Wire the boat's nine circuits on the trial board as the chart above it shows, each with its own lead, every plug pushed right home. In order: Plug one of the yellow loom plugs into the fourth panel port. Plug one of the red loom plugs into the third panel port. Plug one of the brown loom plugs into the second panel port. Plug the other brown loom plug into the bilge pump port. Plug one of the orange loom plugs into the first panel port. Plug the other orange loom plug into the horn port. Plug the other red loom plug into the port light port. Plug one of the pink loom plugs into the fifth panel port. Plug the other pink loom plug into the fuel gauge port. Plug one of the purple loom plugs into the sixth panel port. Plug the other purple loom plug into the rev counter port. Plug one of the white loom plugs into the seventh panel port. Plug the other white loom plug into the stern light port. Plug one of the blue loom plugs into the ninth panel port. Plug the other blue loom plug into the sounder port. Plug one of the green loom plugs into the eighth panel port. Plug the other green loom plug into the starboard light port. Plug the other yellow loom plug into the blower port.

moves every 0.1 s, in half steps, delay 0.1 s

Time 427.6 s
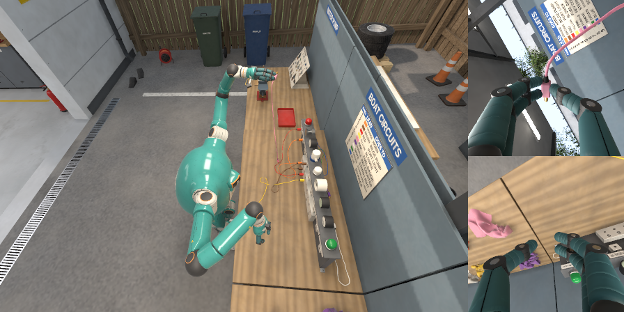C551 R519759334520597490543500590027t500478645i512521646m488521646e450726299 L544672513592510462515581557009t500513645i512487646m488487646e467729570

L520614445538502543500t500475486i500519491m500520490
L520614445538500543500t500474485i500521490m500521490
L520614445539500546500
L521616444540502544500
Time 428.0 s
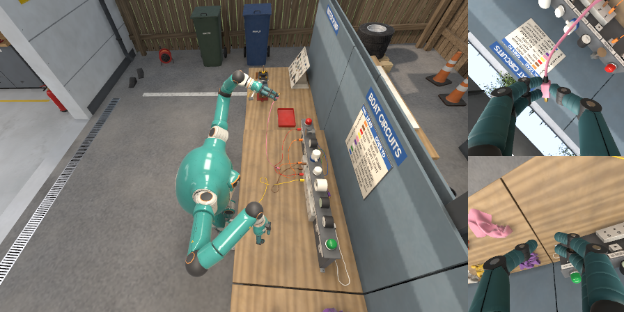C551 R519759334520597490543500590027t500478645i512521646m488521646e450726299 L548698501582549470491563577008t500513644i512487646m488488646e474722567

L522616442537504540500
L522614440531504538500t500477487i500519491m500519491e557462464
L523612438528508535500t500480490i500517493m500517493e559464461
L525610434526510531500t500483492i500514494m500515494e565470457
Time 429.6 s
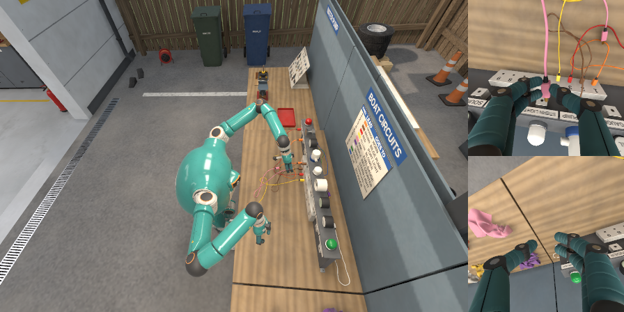C551 R519759334520597490543500590027t500478645i512521646m488521646e450726299 L573793445524596487511510599008t500513644i512487646m488488646e532725522

L538594484501508503500
L537592490501506503500
L537594495501506503500
L538590497502506501500
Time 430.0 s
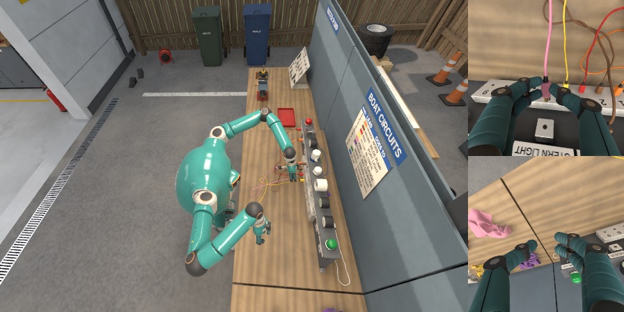C551 R519759334520597490543500590027t500478645i512521646m488521646e450726299 L581813442521597487516509598008t500513644i512487646m488488646e537736516

L536586498502504501500
L532576497502504501500e512546473
L525560498e508534477
L519542497500502500500
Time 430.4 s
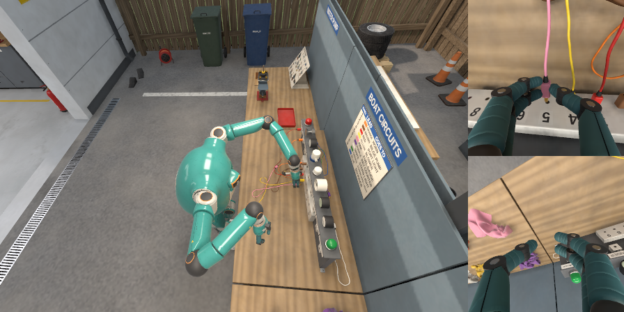C551 R519759334520597490543500590027t500478645i512521646m488521646e450726299 L588830442519597488519508598008t500513644i512487646m488488646e540747510

L509520500t500477488i500519491m500520491
L503506499t500483492i500515494m500515494
hold
hold
hold
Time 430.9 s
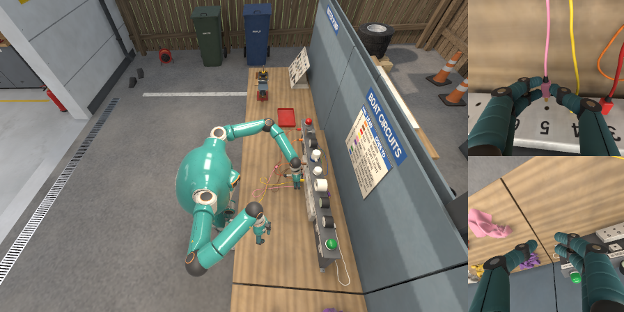C551 R519759334520597490543500590027t500478645i512521646m488521646e450726299 L589833442519597488520508598009t500513644i512487646m488487646e541749509

hold
hold
L500498500
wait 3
L507498499499496502500
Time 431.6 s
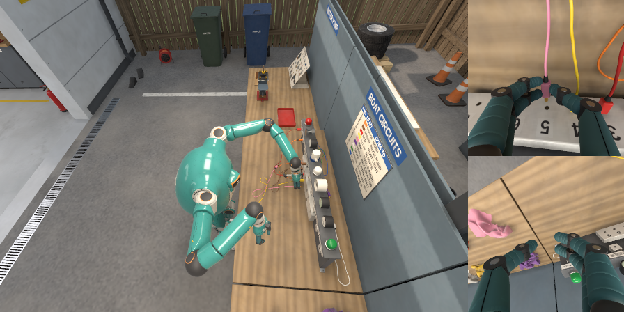C551 R519759334520597490543500590027t500478645i512521646m488521646e450726299 L589832442519597488520508598009t500513644i512487646m488487646e541749509

L514498498500494504500
L519500496
L521502498
L520500500
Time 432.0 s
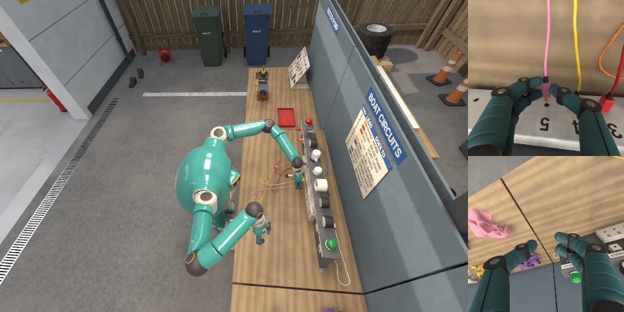C551 R519759334520597490543500590027t500478645i512521646m488521646e450726299 L592832441517598488517509598009t500513644i512487646m488487646e541750506

L521500498
L526500496
L535500496t500481490i500516493m500516493
L537500497t500478489i500518492m500518492
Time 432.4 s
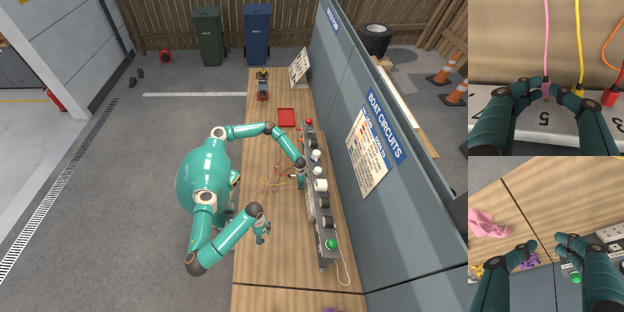C551 R519759334520597490543500590027t500478645i512521646m488521646e450726299 L596832441516598489517509598009t500513644i512486646m488488646e542752503

L538500497499498497500t500476487i500520491m500520491
L530502496t500475485i500521490m500522489
L528502497t500475486
L516502498
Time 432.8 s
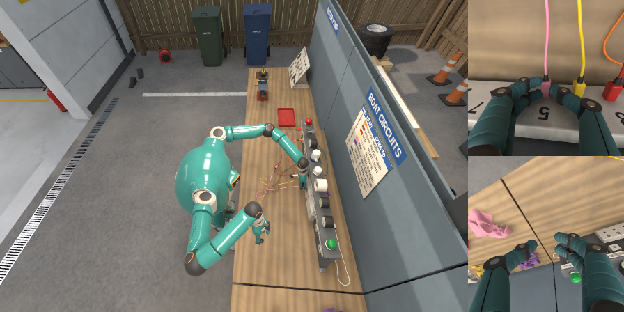C551 R518759334521597490543500590027t500478645i512521646m488521646e450726299 L597832441515598489516509598008t500513644i512487646m488488646e542753501

L504502500
L497502501e500488511
L494502499
L498502499
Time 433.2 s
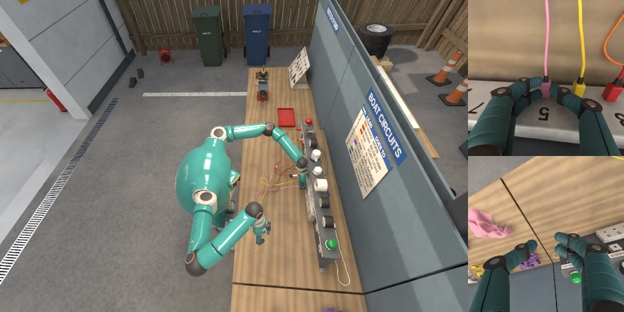C551 R520759334520597490543500590027t500478645i512521646m488521646e450726299 L597832441517598489516509598008t500513644i512487646m488488646e542751503

L505502498
hold
hold
hold
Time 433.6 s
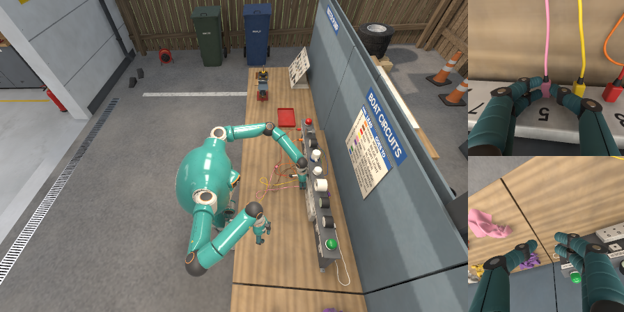C551 R519759334520597490543500590027t500478645i512521646m488521646e450726299 L597832441517598489516509598008t500513644i512487646m488488646e542752503

L503500499t500480490i500516493m500516493
L500500500t500493497i500506498m500506498
Lt500501500i500499500m500499500
L497492501t500502500i500498500m500498500
L489466506500496500500t500503500i500497500m500497500
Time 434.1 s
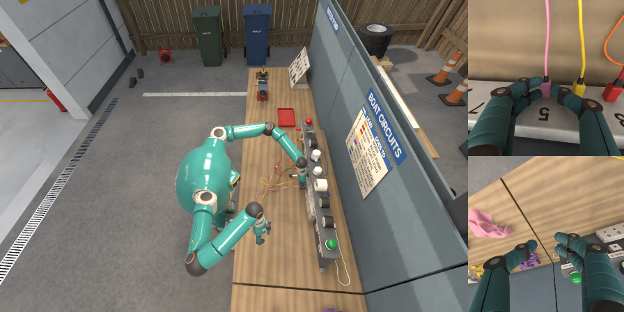C551 R519759334520597490543500590027t500478645i512521646m488521646e450726299 L597832441517598488516509598012t500515644i512485646m488486646e542751504

L480434511500490500500t500503500i500496500m500496500
L472408523500480500500t500505500i500495500m500493500e488434536
L467396536502470501500t500505501i500495500e481424542
L463394545502462501500t500504501e474424548
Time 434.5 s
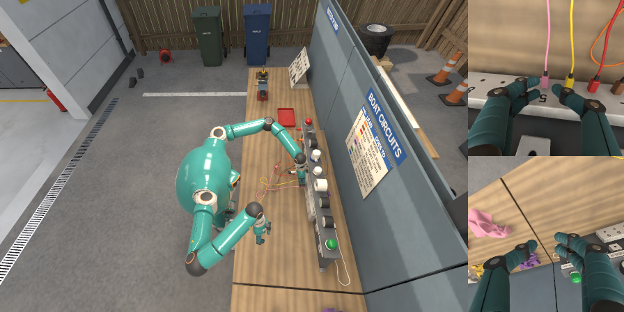C551 R519759334520597490543500590027t500478645i512521646m488521646e450726299 L592816444519598490505509599021t500519644i512481646m488481646e539738511

L458398556502456501500t500503501e468428552
L448422573502452501500m500499500
L439446589504450502500
L433488597503450503500
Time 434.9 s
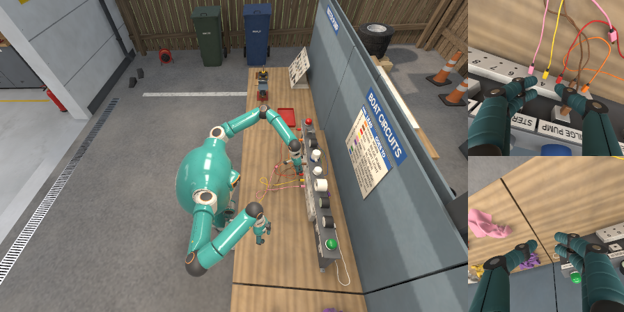C551 R519759334520597490543500590027t500478645i512521646m488521646e450725299 L582797458522598498472508596027t500523645i512478646m488478646e530725525

L434522595501452503500
L437556588504452502500e466508562
L445580574504452502500e479518543
L458598560503454503500e493530525
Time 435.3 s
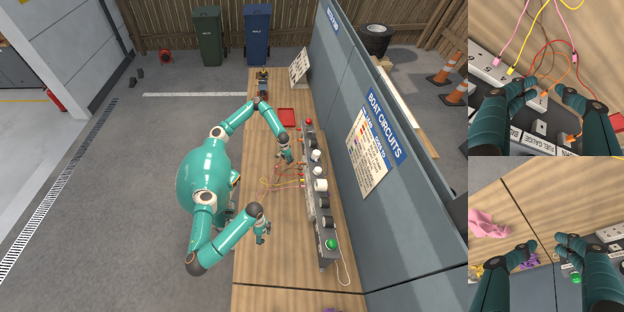C551 R519759334520597490543500590027t500478645i512521646m488521646e450726299 L568804478520598508440506580027t500523645i512478646m488478646e523726539

L468604547501458503500e503536512
L476600535502466501500
L481590524502474501500
L490568513500482500500
